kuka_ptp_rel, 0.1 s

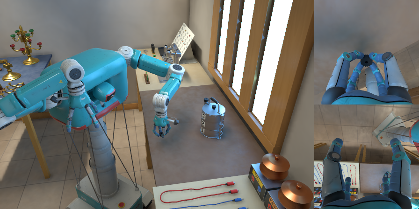R joints 91 86 -50 124 123 -107 -23, 314 -301 1161, 0 0 -100, 0 100 0, 126, tips 0 -73 123, 72 0 123, 0 72 123, -72 0 123. L joints 67 37 -71 105 -107 89 41, 408 109 849, 0 0 -100, 78 -62 0, 21, tips 0 17 122, 17 0 122, 0 -18 123, -18 0 122. Torso joints 437. Base. Camera 1040 -822 1761, -49 69 -54, 83 56 -3

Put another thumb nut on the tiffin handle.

L: PTP_REL {A1 0.04, A2 0.11, A3 0.19, A4 -0.14, A5 0.10, A6 0.08, A7 0.62}
L: GRIP(5.6)
